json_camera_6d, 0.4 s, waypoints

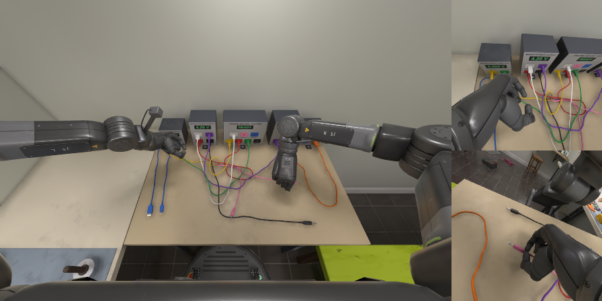R 228 122 608, 15 59 79, -26 80 -55, 0, tips 17 37 106, 19 52 108, 6 44 66, -10 42 59, -22 41 53. L -146 8 590, 66 58 48, 16 52 -84, 8, tips 18 -30 107, 18 -64 108, 7 -43 74, -10 -40 66, -21 -39 59. Base. Head 0 50. Camera 1383, 0 -61 -79
{"right": {"position": [0.228, 0.122, 0.608], "rotation": [0.955, 0.119, -0.271, -0.255, 0.795, -0.550], "gripper": 0.000, "thumb": [0.017, 0.037, 0.106], "index": [0.019, 0.052, 0.108], "middle": [0.006, 0.044, 0.066], "ring": [-0.010, 0.042, 0.059], "little": [-0.022, 0.041, 0.053]}, "left": {"position": [-0.146, 0.008, 0.590], "rotation": [0.737, -0.629, -0.247, 0.162, 0.519, -0.839], "gripper": 0.008, "thumb": [0.018, -0.030, 0.107], "index": [0.018, -0.064, 0.108], "middle": [0.007, -0.043, 0.074], "ring": [-0.010, -0.040, 0.066], "little": [-0.021, -0.039, 0.059]}, "base": [0.000, 0.000, 0.000], "head": [0.001, 0.873]}

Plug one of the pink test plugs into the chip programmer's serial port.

{"right": {"position": [0.239, 0.120, 0.609], "rotation": [0.957, 0.112, -0.266, -0.247, 0.797, -0.551], "gripper": 0.000, "thumb": [0.018, 0.047, 0.101], "index": [0.021, 0.042, 0.102], "middle": [0.006, 0.044, 0.064], "ring": [-0.011, 0.043, 0.056], "little": [-0.022, 0.042, 0.051]}, "left": {"position": [-0.146, 0.008, 0.589], "rotation": [0.737, -0.629, -0.247, 0.161, 0.519, -0.840], "gripper": 0.008, "thumb": [0.017, -0.030, 0.106], "index": [0.017, -0.064, 0.108], "middle": [0.007, -0.043, 0.073], "ring": [-0.010, -0.040, 0.066], "little": [-0.021, -0.039, 0.059]}, "base": [0.000, 0.000, 0.000], "head": [0.001, 0.873]}
